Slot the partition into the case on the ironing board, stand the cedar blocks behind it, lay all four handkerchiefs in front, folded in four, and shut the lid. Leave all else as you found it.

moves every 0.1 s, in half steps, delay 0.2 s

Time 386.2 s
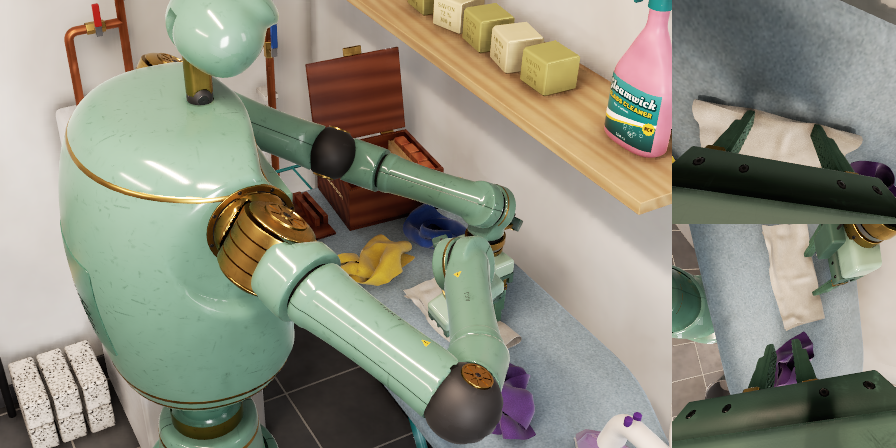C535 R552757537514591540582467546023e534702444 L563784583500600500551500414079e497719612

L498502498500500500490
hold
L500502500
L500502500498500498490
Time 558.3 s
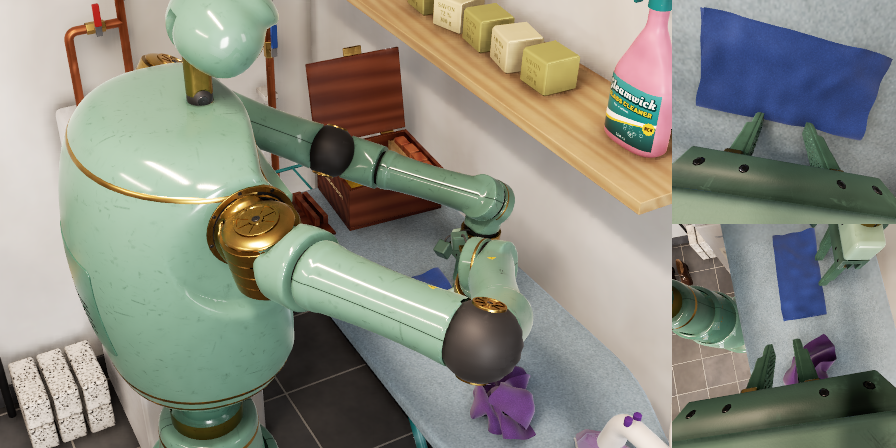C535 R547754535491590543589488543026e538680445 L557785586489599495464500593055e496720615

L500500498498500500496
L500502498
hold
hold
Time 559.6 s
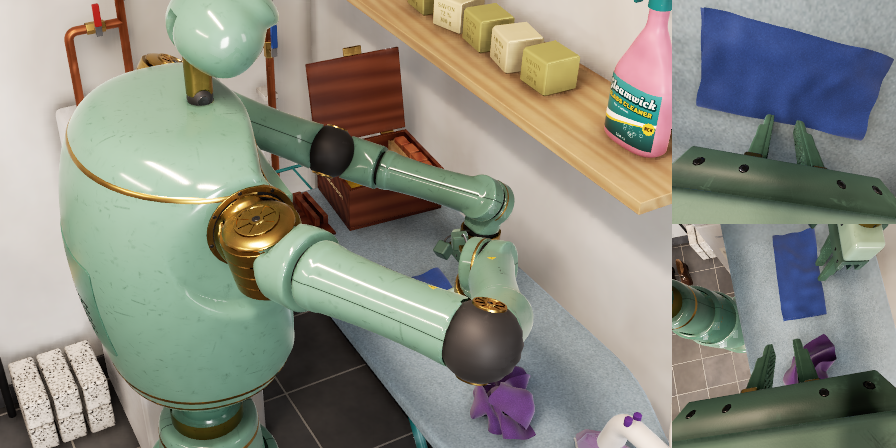C535 R547754535491590543589488543026e538680445 L557785586489599495464501593029e496720615

hold
hold
hold
L500500498500500500492
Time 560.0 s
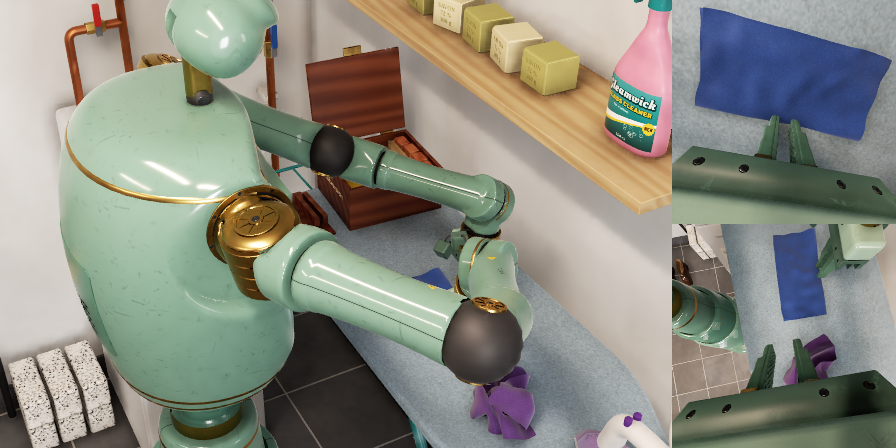C535 R547754535492590543589488543026e538680445 L557785586488599495464501593015e496720614

hold
L500500498500500500503
hold
L500502500
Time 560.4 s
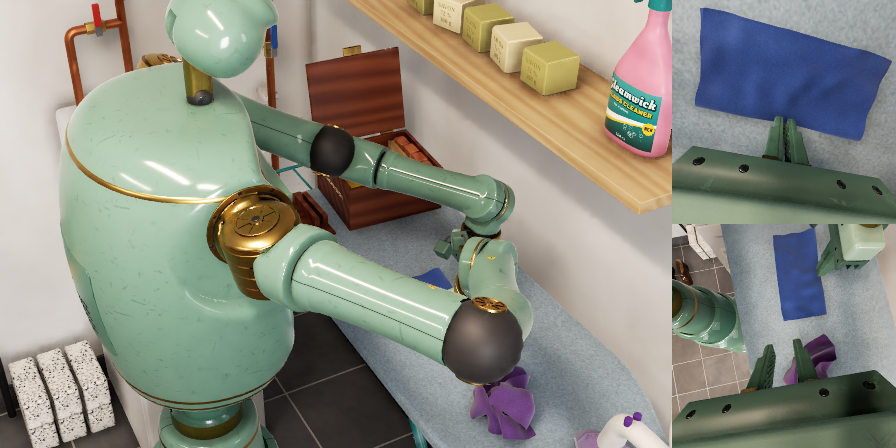C535 R547754535491590543589488543026e538680445 L557785586488599495464500593005e496720614

hold
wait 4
L500492500500500498504
L500484500500500496507
L500480500
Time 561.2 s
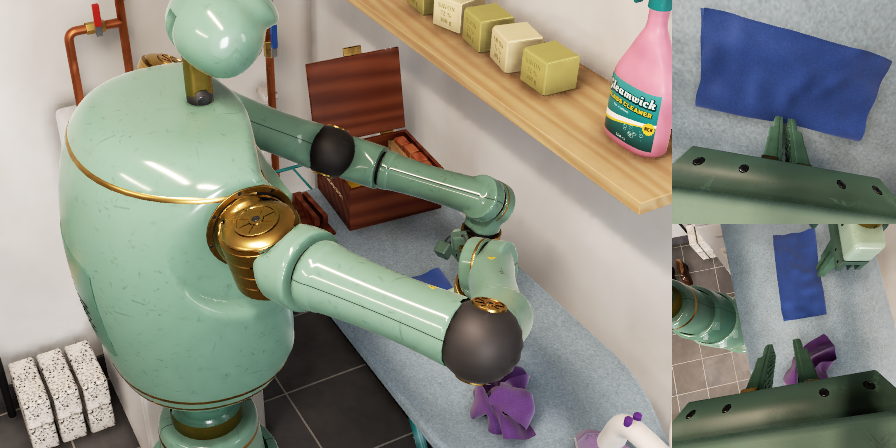C535 R547754535492590543589488543026e538680445 L557785586488599495464500593006e497720614

L498482502500500496518
L498486500
L498494500502500496527
L498498500504500494500
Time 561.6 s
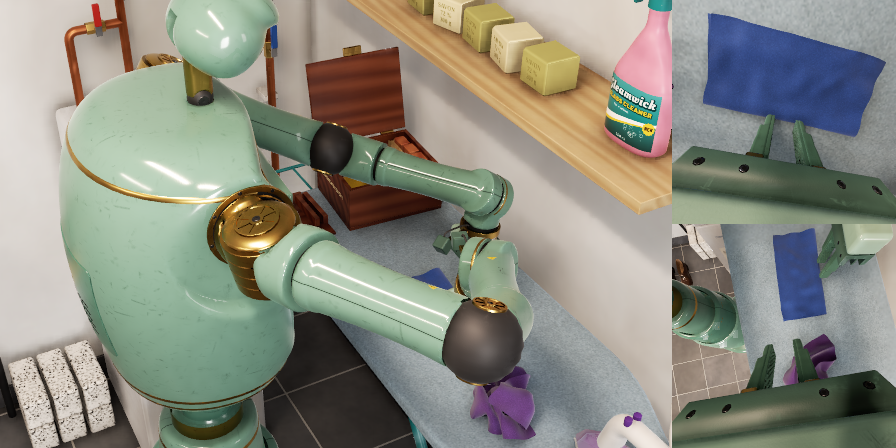C535 R547754535491590543589488543026e538680445 L557781586491599495464501593031e496720617

L496500498504500492518
L496500498502500492500
L496502500502500494500
L498506500502500496500
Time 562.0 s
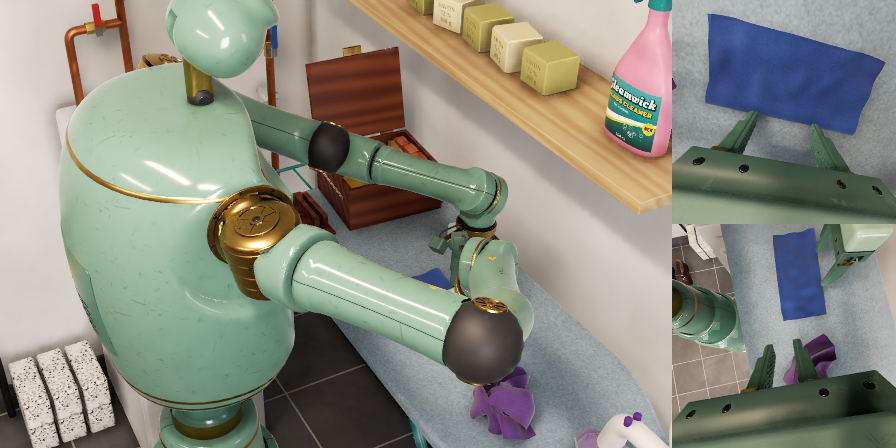C535 R547754535491590543589488543026e538680445 L557781586495600497464501593076e495722620

L498512498
L500516498
L500516500
hold
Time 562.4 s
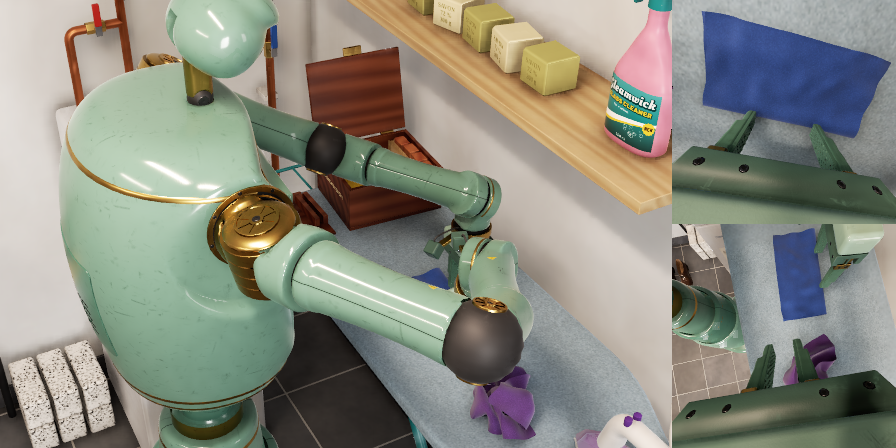C535 R547754535491590543589488543026e538680445 L557782586499600499464501593076e494723621

L498502500
hold
hold
hold
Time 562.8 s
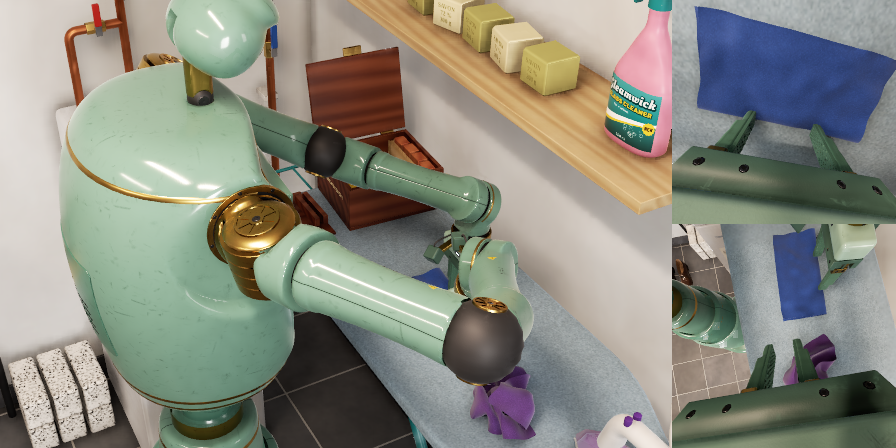C535 R547754535491590543589488543026e538680445 L557784586498600498464501593076e493724620

hold
L500500500
L500502500
hold
L498502500
hold
L498502500500500500490
L498502500500500500490
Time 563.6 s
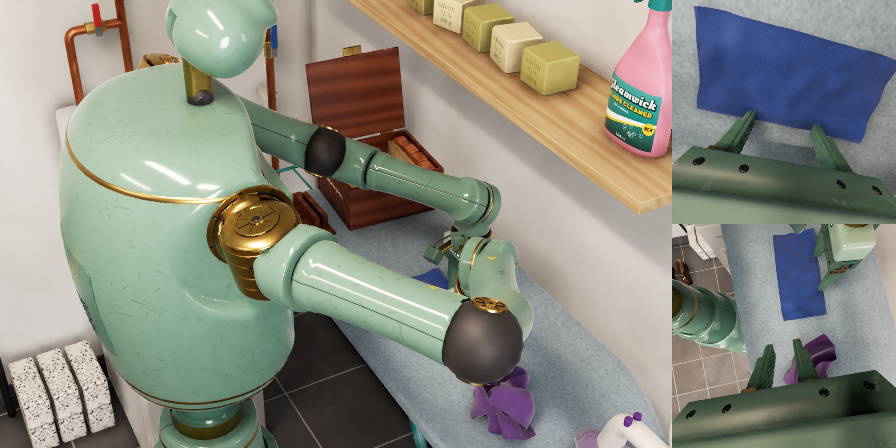C535 R547754535491590543589488543026e538680445 L557785586498600499464501593076e493724620

hold
L500502498500500498497
hold
hold
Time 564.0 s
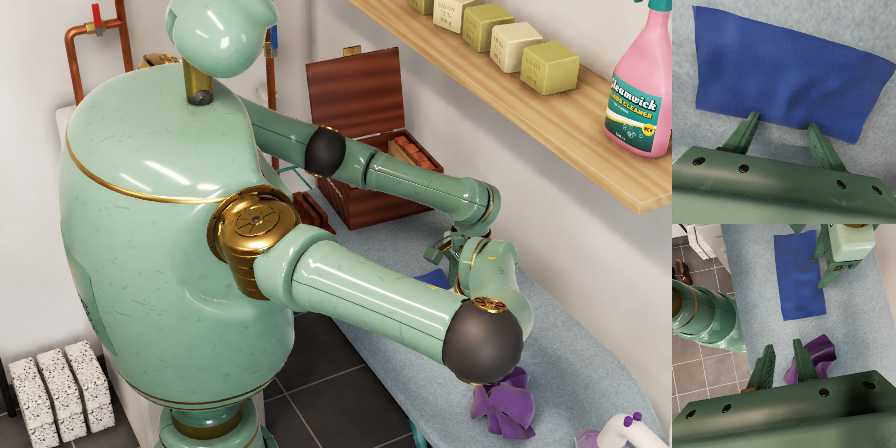C535 R547754535491590543589488543026e538680445 L557785586498600499464500593063e493724620

L498502500498500500490
L498502500498500500490
L500502500498500500497
hold
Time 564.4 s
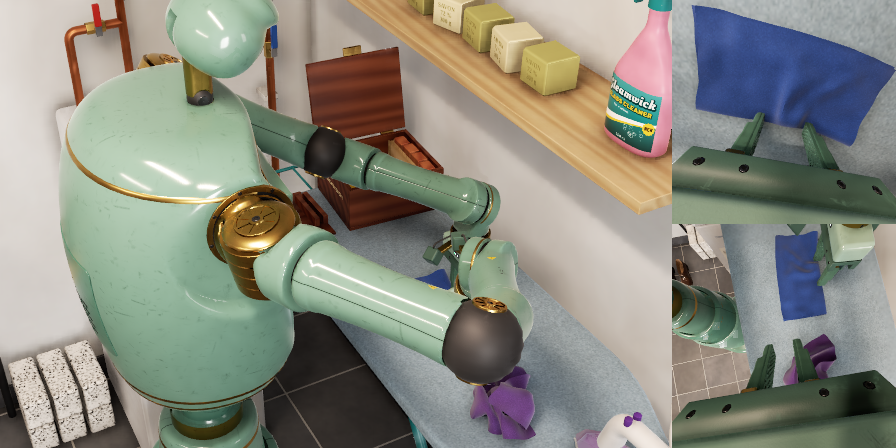C535 R547754535491590543589488543026e538680445 L557785586499600499464500593053e493724620

hold
L500502498
L500502498500500500490
L500502498500500500490
L498500498500500500497
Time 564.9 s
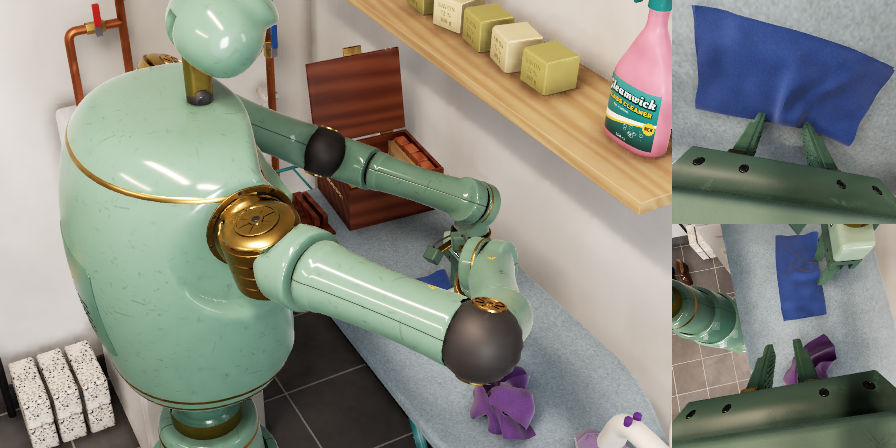C535 R547754535491590543589488543026e538680445 L557785586499600499464500593051e493724620

hold
L500502500
L500502500
hold
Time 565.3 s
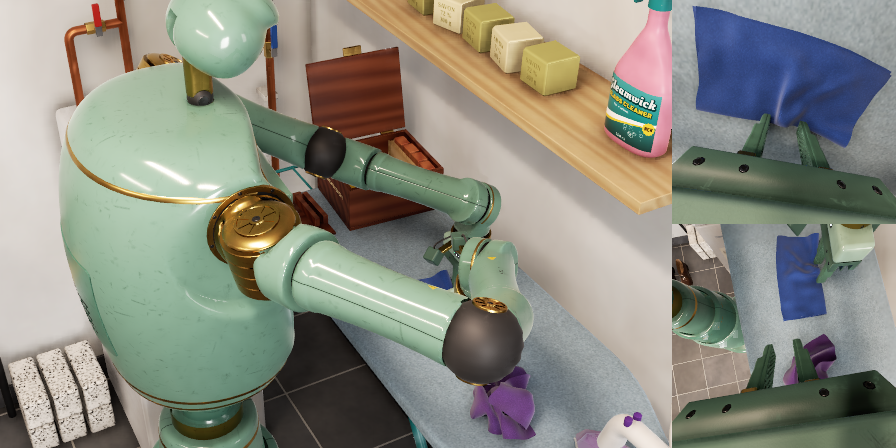C535 R547754535491590543589488543026e538680445 L557785586498600500464500593038e493724620

hold
L500502500498500498497
L500502500498500498509
hold
L498502500500500500500
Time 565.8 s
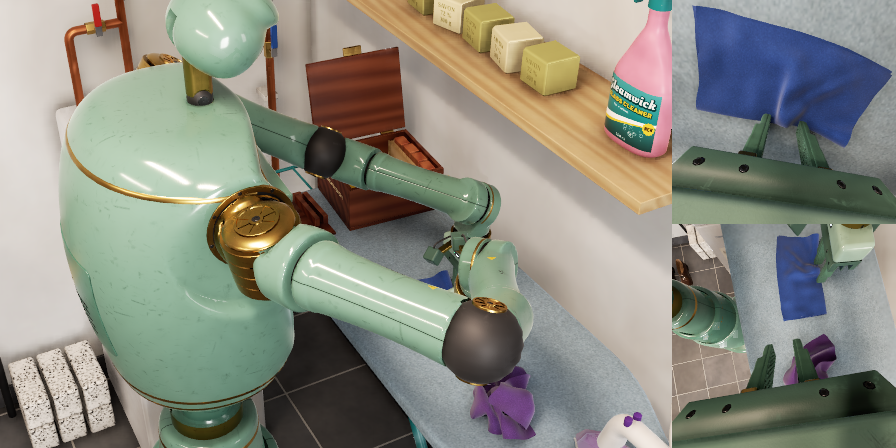C535 R547754535491590543589488543026e538680445 L557785586499600499464500593035e493724620

L498502500500500500490
L500502500500500500490
L500502500500500500497
hold
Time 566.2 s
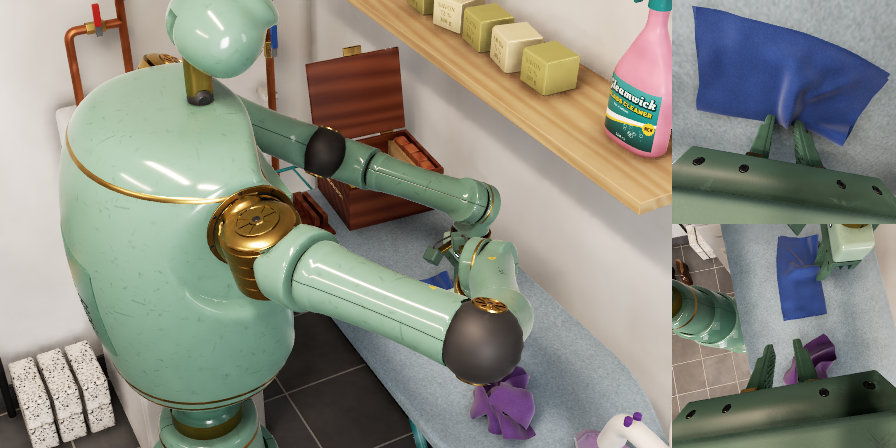C535 R547754535491590543589488543026e538680445 L557785586499600499464500593027e493724620

L498502500498500500490
L498500500498500500490
L500502500500500500497
hold
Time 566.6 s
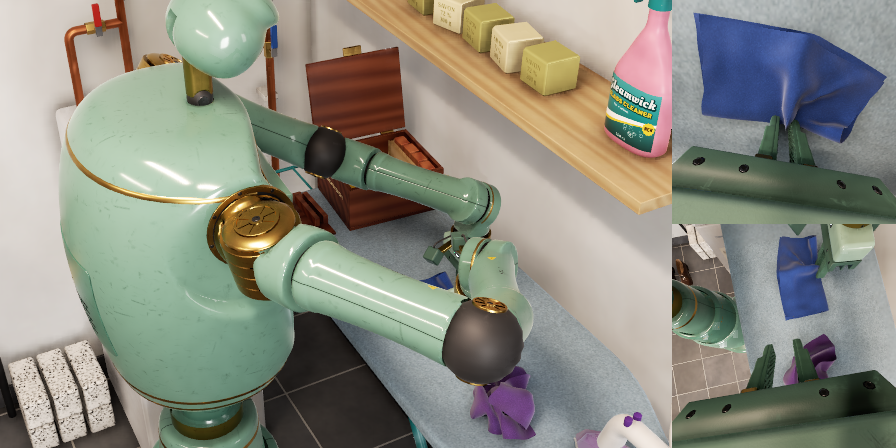C535 R547754535491590543589488543026e538680445 L557785586498600499464500593014e493724620

hold
L498502498500500498497
L498502498500500498496
hold
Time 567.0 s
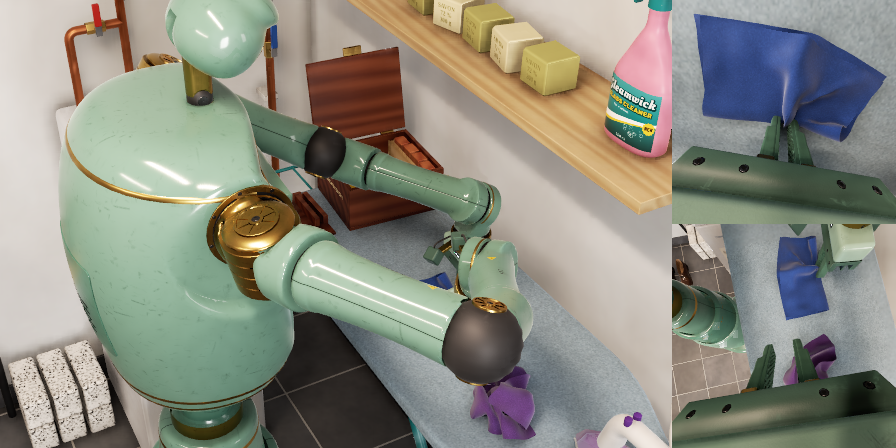C535 R547754535491590543589488543026e538680445 L557785586499600499465500594007e493724620

L500502500498500500497
hold
L498502500500500500505
hold
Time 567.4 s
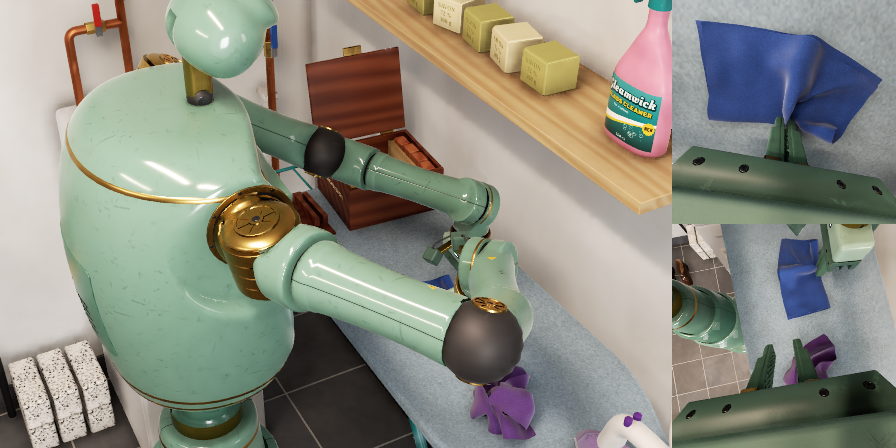C535 R547754535491590543589488543026e538680445 L557785586499600499465501594002e493724620

hold
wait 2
L500502500500500502495
hold
hold
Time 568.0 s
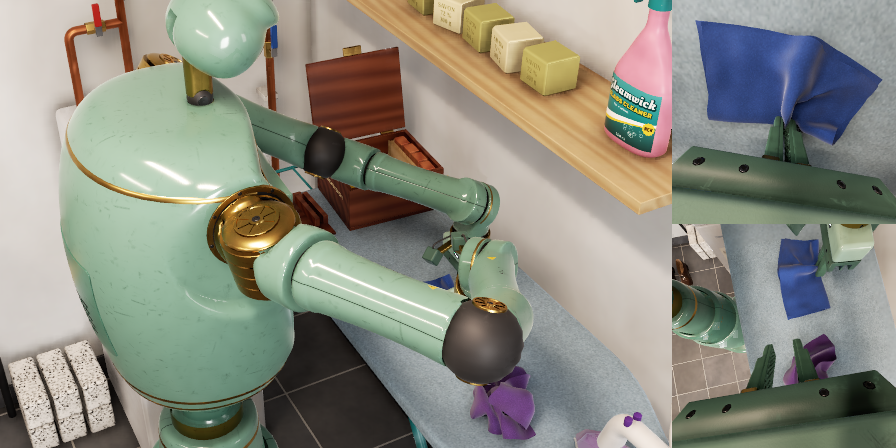C535 R547754535491590543589488543026e538680445 L557785585499600499465501594005e493724620

hold
L500498502
L500494502
L502486502500498498500
L504482502
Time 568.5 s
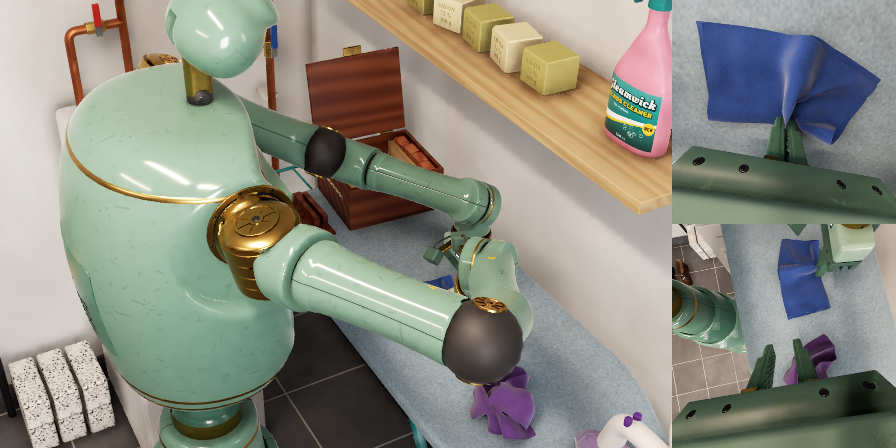C535 R547754535491590543589488543026e538680445 L557785586498600499465500594002e493724620

L504480502
L506478500
L506476500502500500500
L504478502
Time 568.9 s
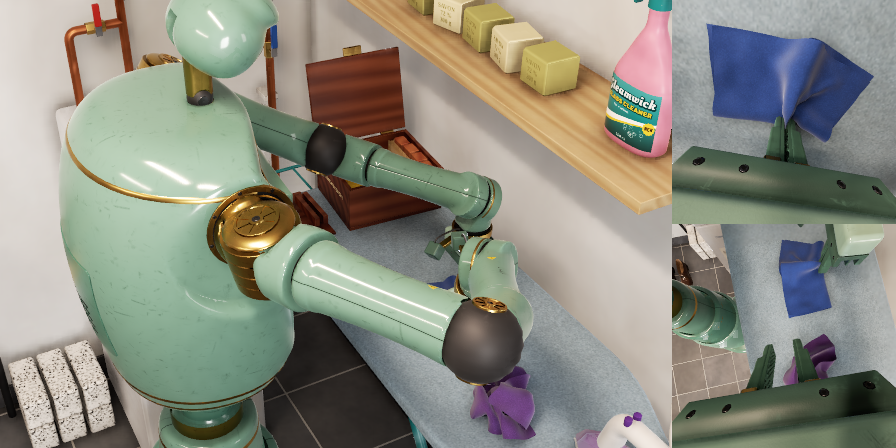C535 R547754535491590543589488543026e538680445 L557782586499600499464501593002e494723621

L504482502
L504484502
L502488500
hold
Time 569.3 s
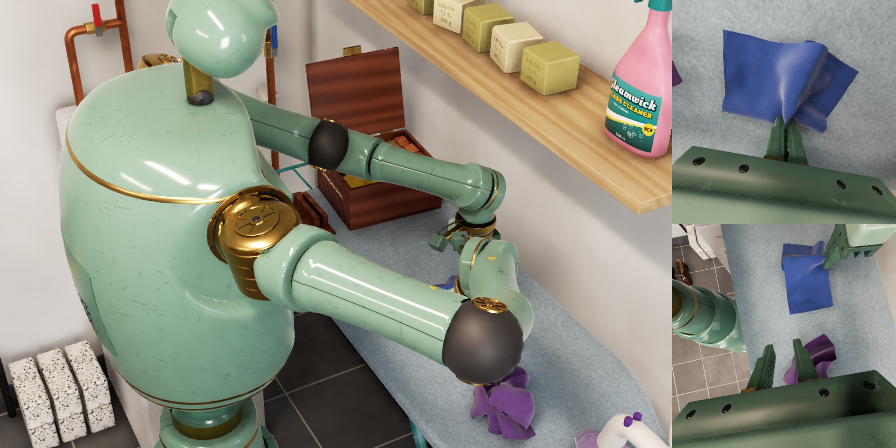C535 R547754535491590543589488543026e538680445 L559777586499600500464500593002e495721621

hold
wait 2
L500502498
L502504496500502498500
L502506494
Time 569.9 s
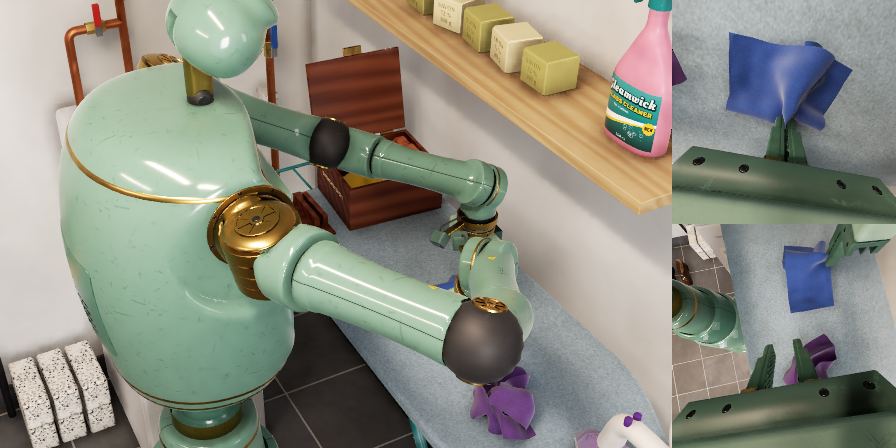C535 R547754535491590543589488543026e538680445 L559776586499600500464500593002e495720621

L502506492
L504506492
L504504492500500498532
L500498496
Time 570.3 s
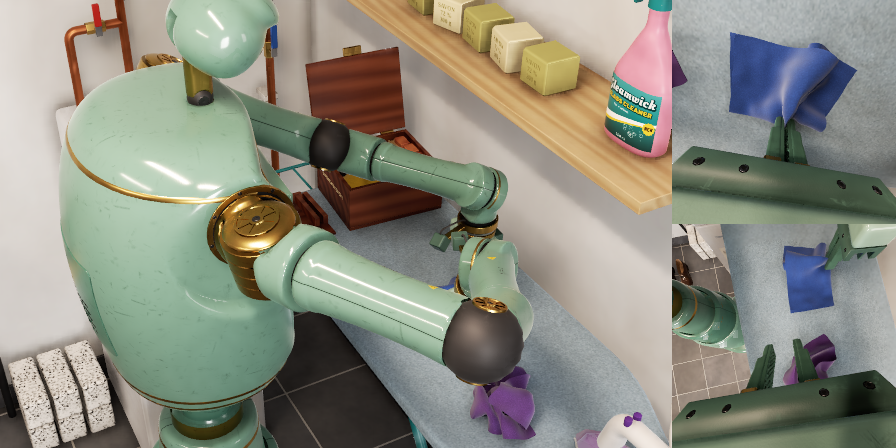C535 R547754535491590543589488543026e538680445 L560777585500600500465500594002e496720619

L496492500500498500540
L492488500500498500526
L490488498500500500527
L486492498
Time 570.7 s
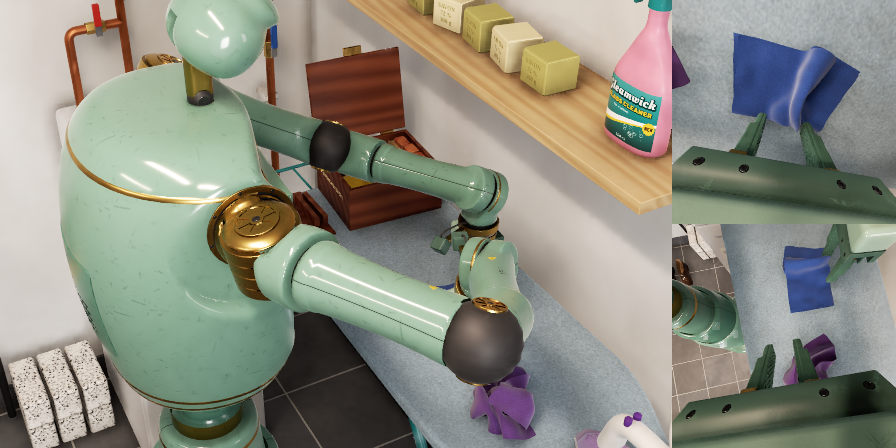C535 R547754535491590543589488543026e538680445 L560777584500600500464500593057e496720619

L484492496
L482494494
L480496493
L480498493
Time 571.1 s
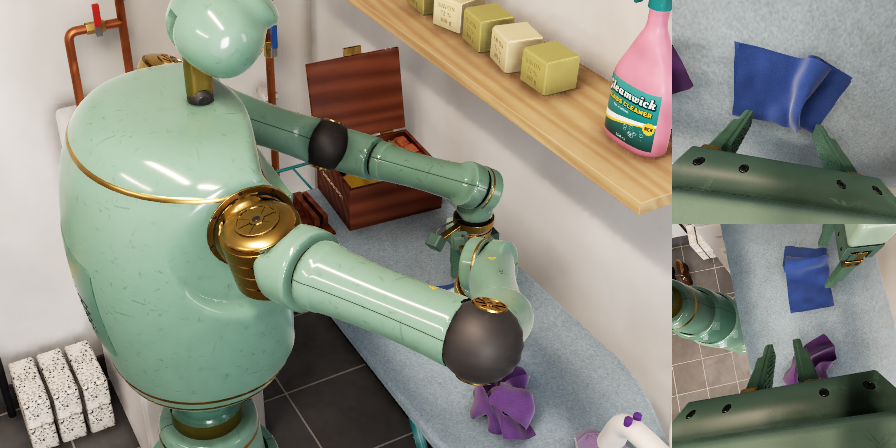C535 R547754535491590543589488543026e538680445 L557775584501600500464500593084e495721621

L482500492
L484500494
L484498494
L486498494
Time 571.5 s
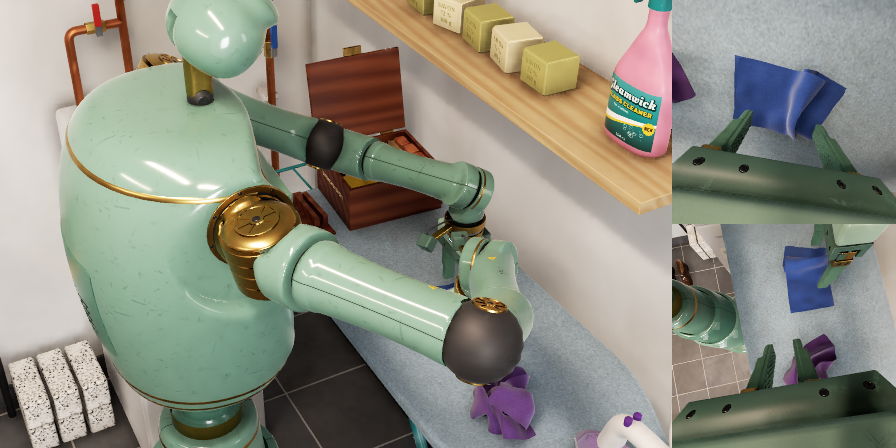C535 R547754535491590543589488543026e538680445 L554775582501600500464500593084e493722623

L490500496
L494500498
hold
hold
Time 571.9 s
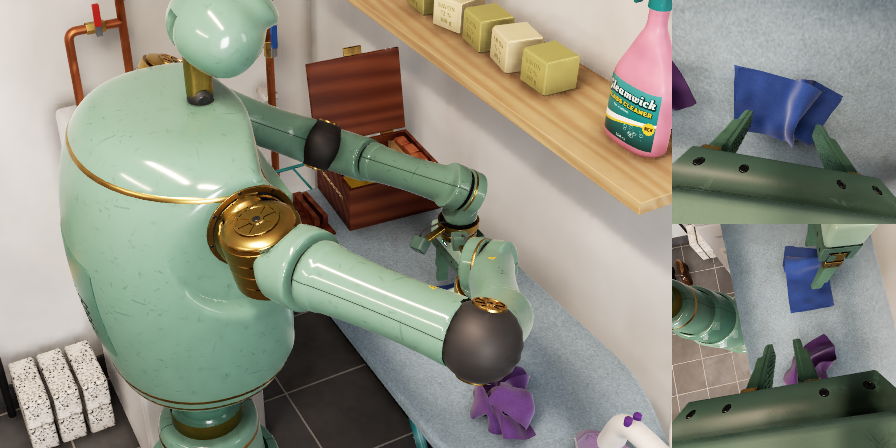C535 R547754535491590543589488543026e538680445 L551775581501600500464500593084e492723625

hold
L502508496500502500500
L504518492500506500500
L504526490500506500500
L504530490500506500500
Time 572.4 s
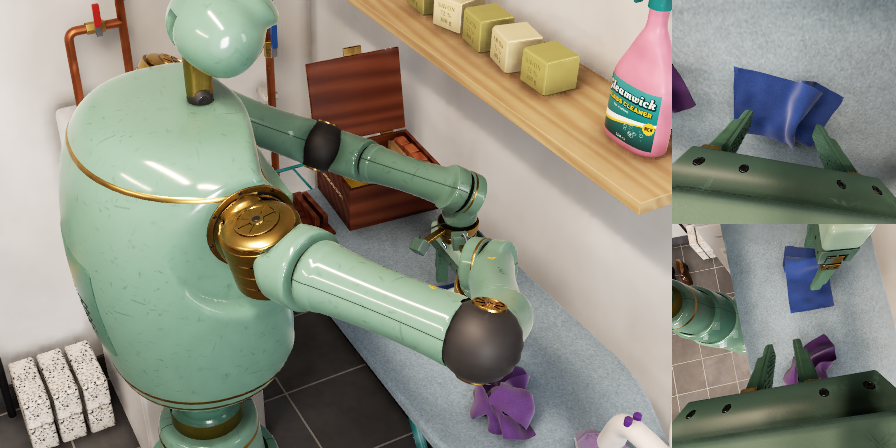C535 R547754535491590543589488543026e538680445 L551776580500600500465500594084e492723624

L502530494500506500500
L500524498
L500514498
hold
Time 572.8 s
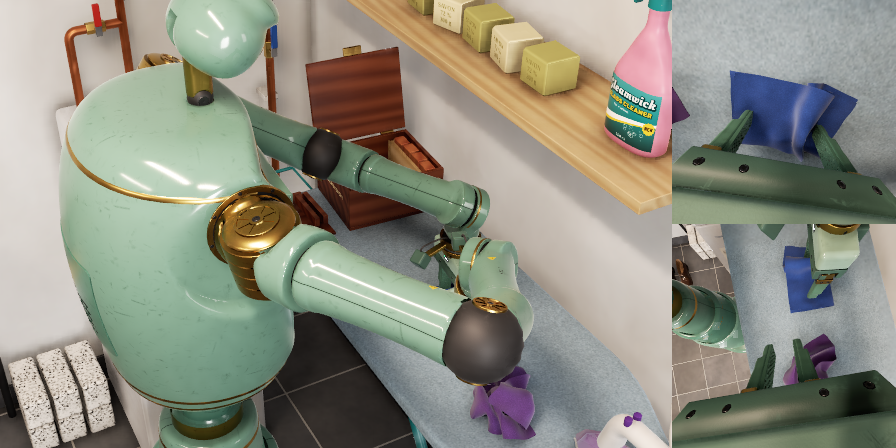C535 R547754535491590543589488543026e538680445 L552782579500600500470500595084e492725620

L498500500
L498498500500500500482
hold
hold
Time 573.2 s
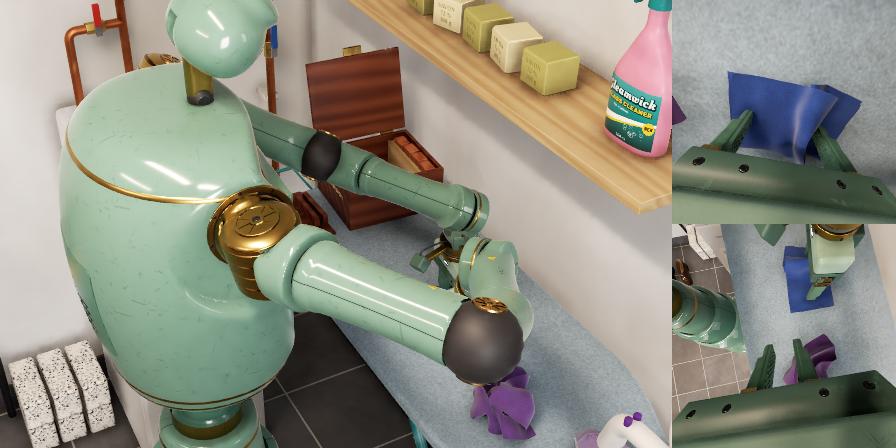C535 R547754535491590543589488543026e538680445 L552783579500600500470500595084e492726620

L500500500
L500500500500500500484
hold
hold
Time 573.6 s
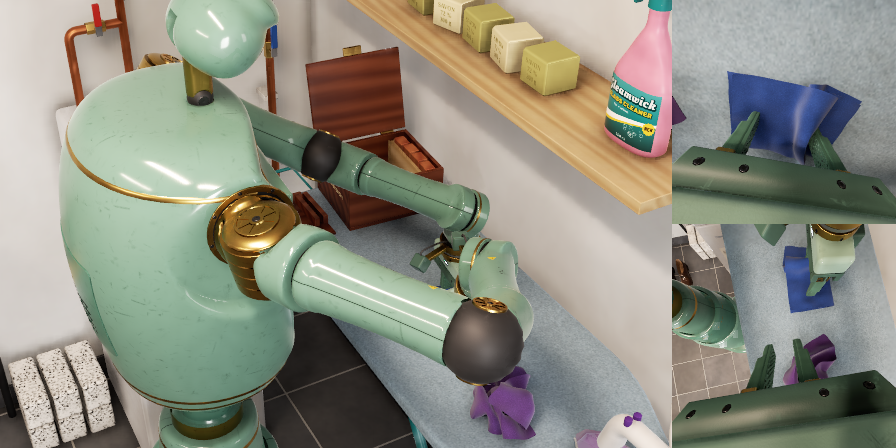C535 R547754535491590543589488543026e538680445 L552783579500600500470500595052e492726620

L498498500500500500483
hold
hold
L500500500
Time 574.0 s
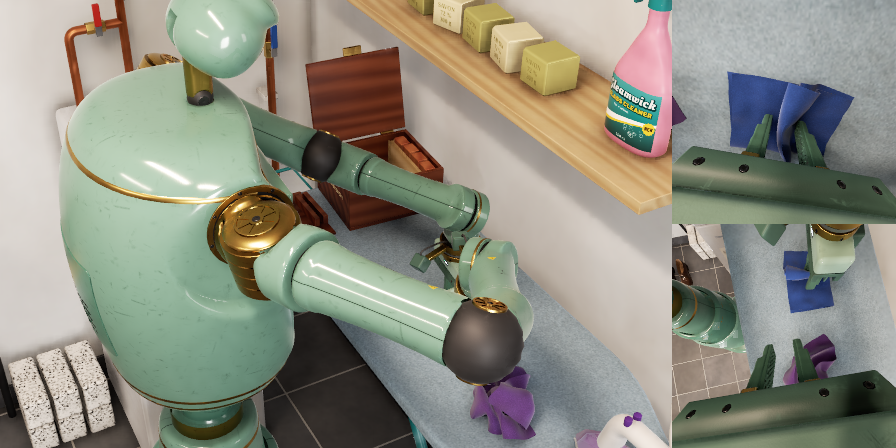C535 R547754535491590543589488543026e538680445 L552783579500600500470500595033e492726620

L500500500500500500484
hold
hold
hold
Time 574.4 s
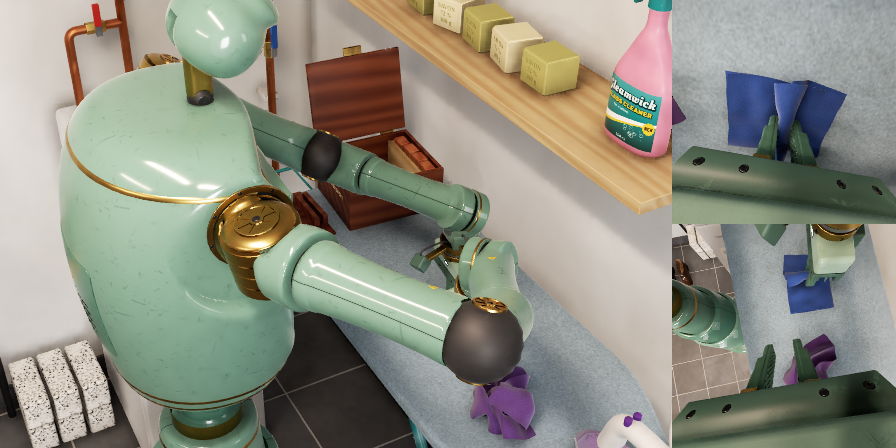C535 R547754535491590543589488543026e538680445 L552783579500600500470500595017e492726620

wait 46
L498500500500500500492
L498500500500500500492
L500500500500500500495
hold
hold
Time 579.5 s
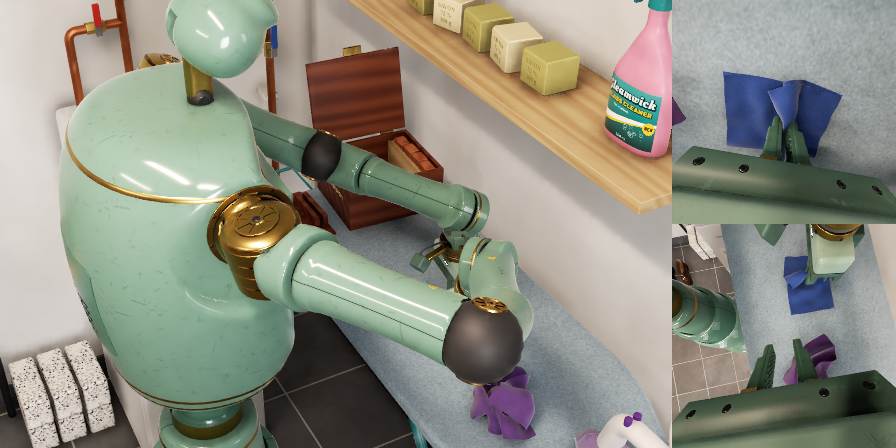C535 R547754535491590543589488543026e538680445 L552783579500600500470500595003e492726620

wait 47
L498488500
L498476500500500498500
L498466500
L498462500
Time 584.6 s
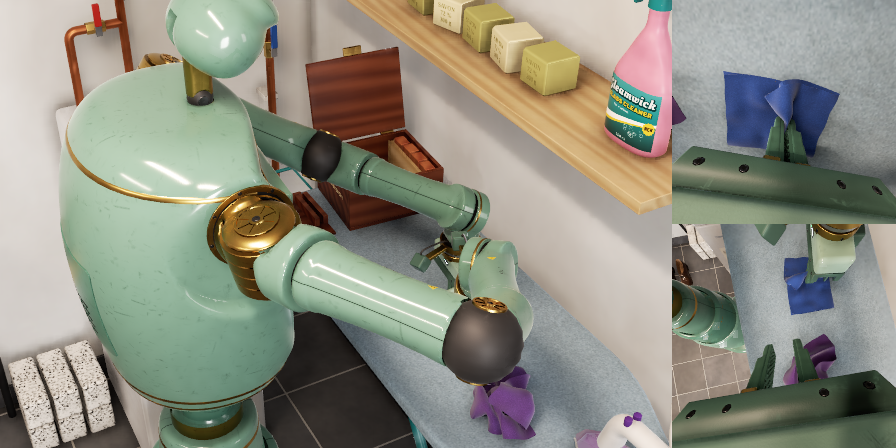C535 R547754535491590543589488543026e538680445 L552783579499600500470500595003e492726620

L500458502
L498454502
L496448504500498498500
L496448506500496498500
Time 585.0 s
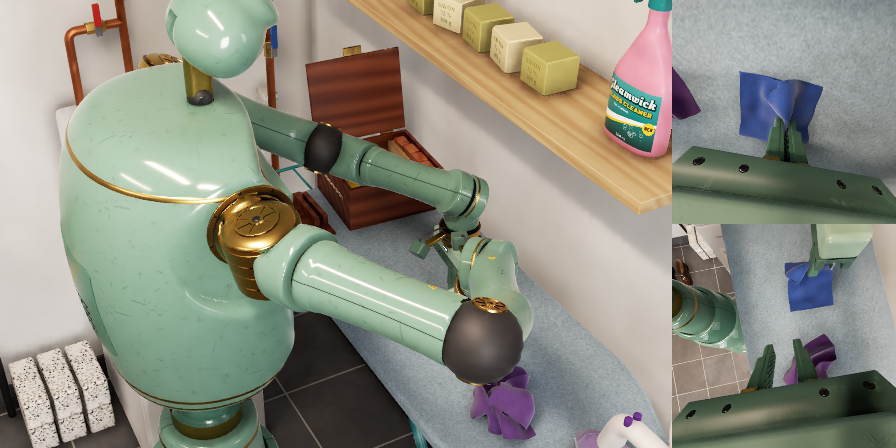C535 R547754535491590543589488543026e538680445 L551775579501600500470500595003e493723622

L494450508502496498500
L494454510502496498500
L492460514502496496500
L490466518502496496500
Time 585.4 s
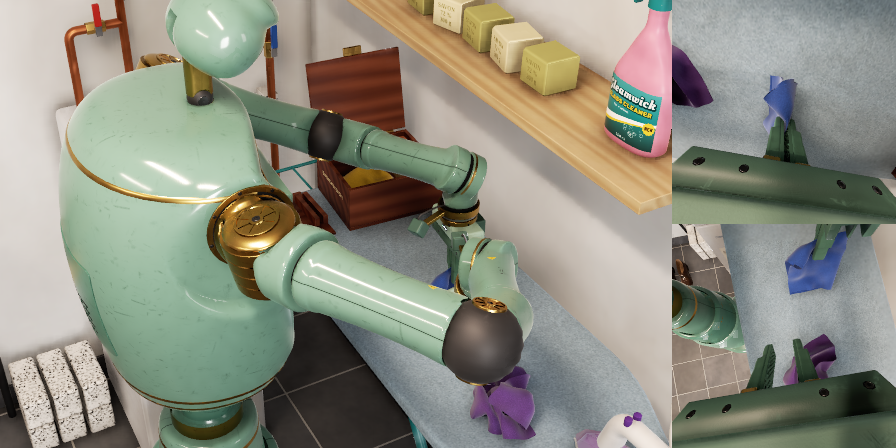C535 R547754535491590543589488543026e538680445 L551764580502600500468500595003e495718627

L490472516502498496500
L490476514502498496500
hold
L498496502
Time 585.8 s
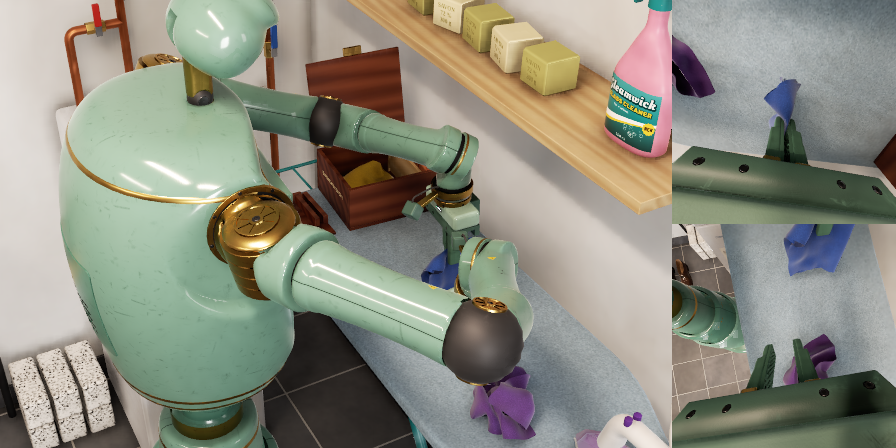C535 R547754535491590543589488543026e538680445 L549757583506600502465500594003e494714632

hold
hold
hold
L498498500
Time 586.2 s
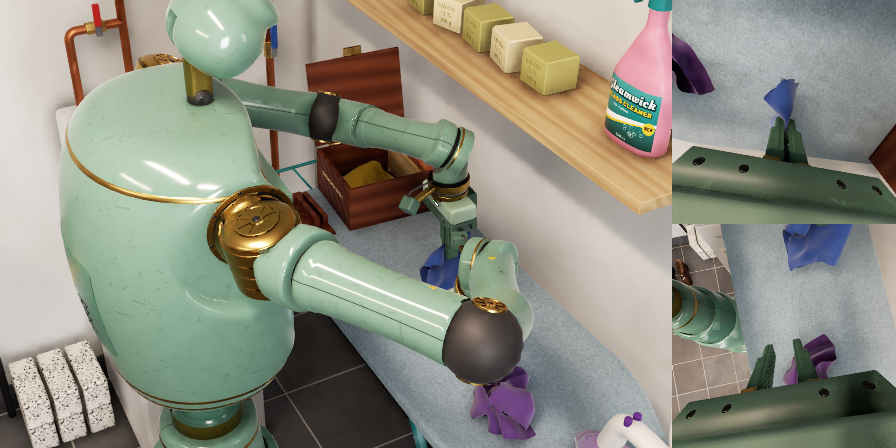C535 R547754535491590543589488543026e538680445 L549755584507600502465500594003e494713633

hold
hold
hold
hold
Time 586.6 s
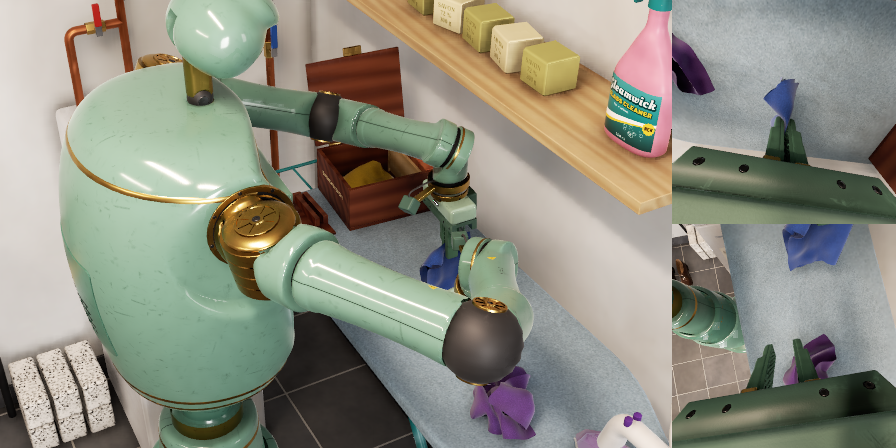C535 R547754535491590543589488543026e538680445 L549755584507600502465500594003e494713633

hold
L492492514502500498500
L487484528504498494500
L483478534504498494500
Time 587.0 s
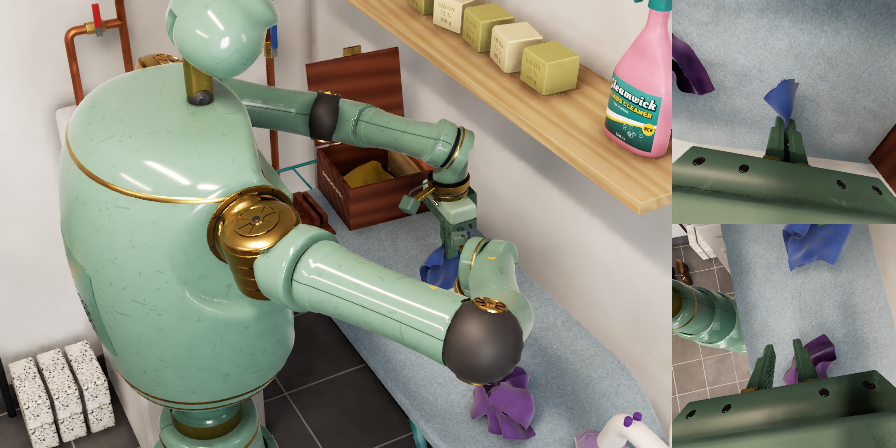C535 R547754535491590543589488543026e538680445 L549755584507600502465500594003e494713633

L481478537504500494500
L481478539504500494500
L481476543504498492500e479494539
L479474547504498492500
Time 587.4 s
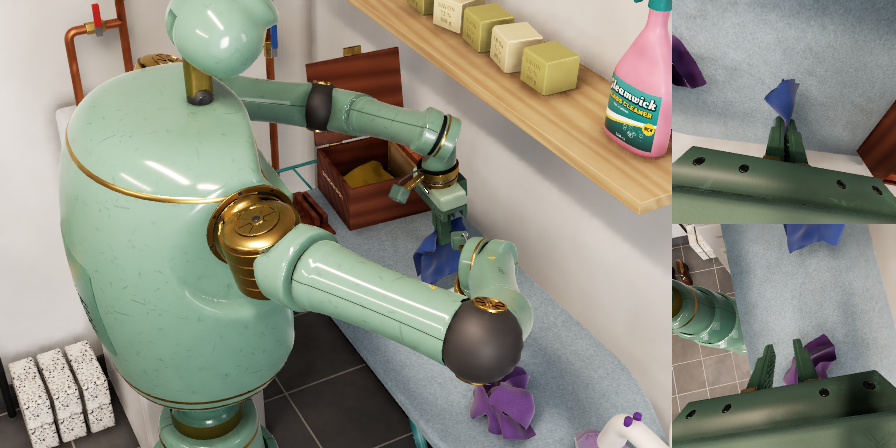C535 R547754535491590543589488543026e538680445 L545751591511599505464499593003e491711641

L475474549504498494500
L473476553504498494500
L474480559504500494500
L472480565504500494500
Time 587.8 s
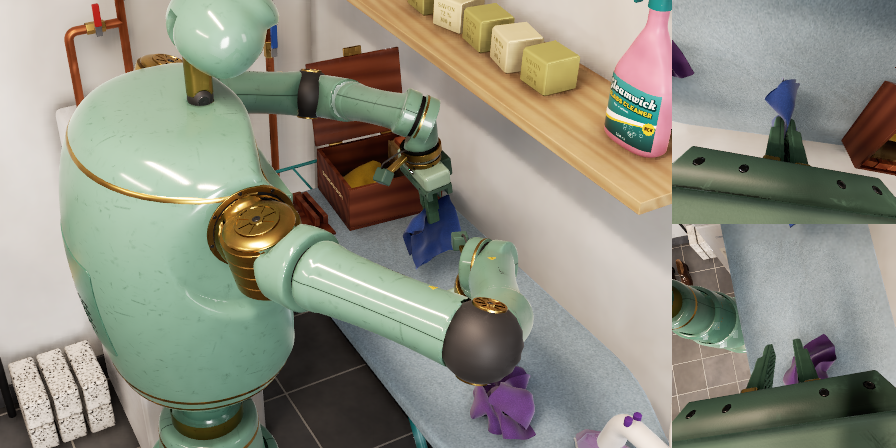C535 R547754535491590543589488543026e538680445 L541746600517598508463499593003e486709650

L470480569504500496500
L470478571504500496500e447494547
L468478571504500494500e443498544
L468484573
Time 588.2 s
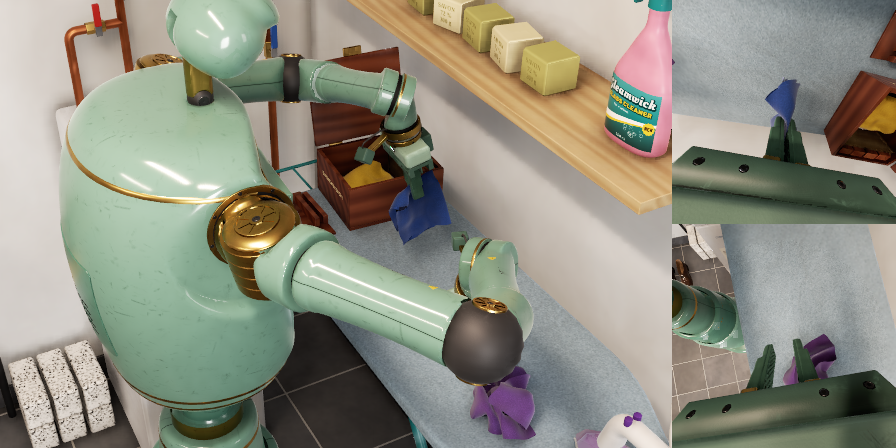C535 R547754535491590543589488543026e538680445 L535742614522597510463499593003e477707661

L468492577
L468494579
L468496577502500500500
L470496575
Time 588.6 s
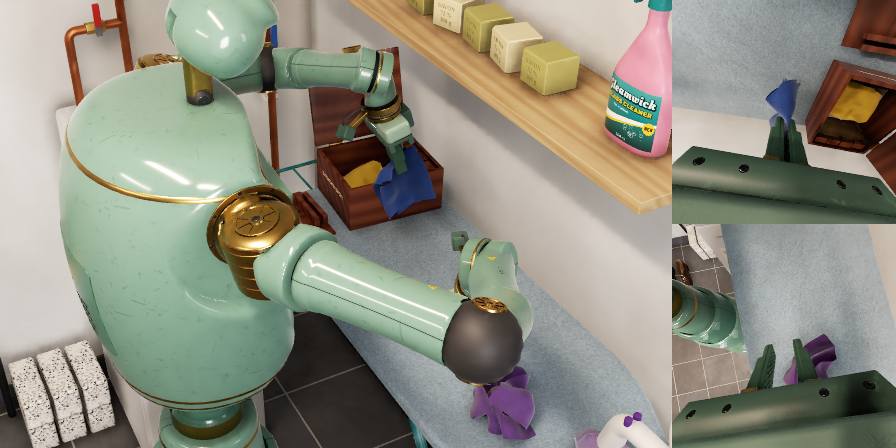C535 R547754535491590543589488543026e538680445 L528738629525596511463499593003e463706670

L470496571
L474498569
L476502567e448506511
L478504563502498500500e454504509
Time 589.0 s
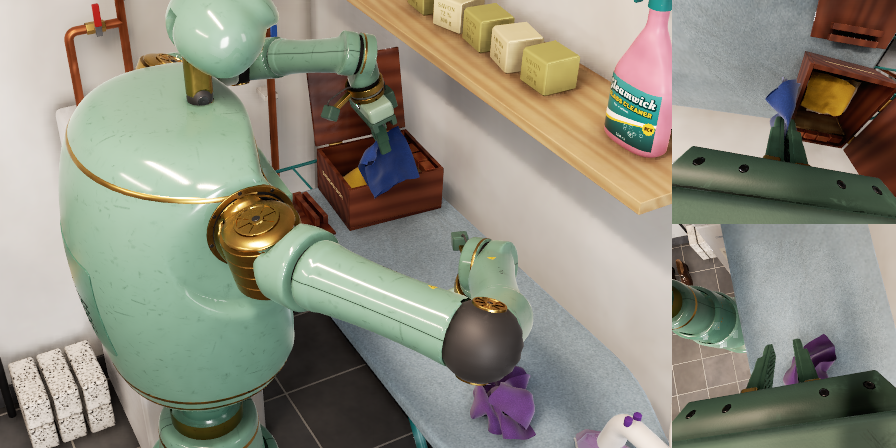C535 R547754535491590543589488543026e538680445 L522737645525596511463498593003e449705676

L480506559504498502500
L481506553
L483508548502500502500
L485514544502498504500
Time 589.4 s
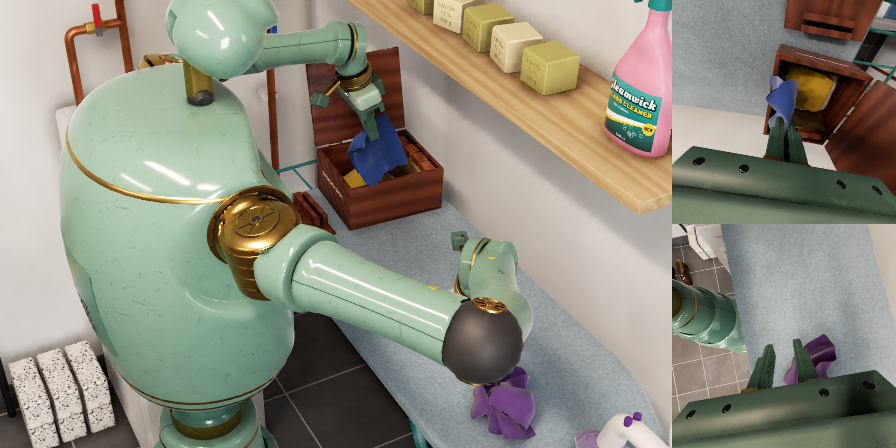C535 R547754535491590543589488543026e538680445 L517738659524596513462497593003e439705679

L489518540502498504500
L491522536502498506500
L491520532
L495512520502500502500
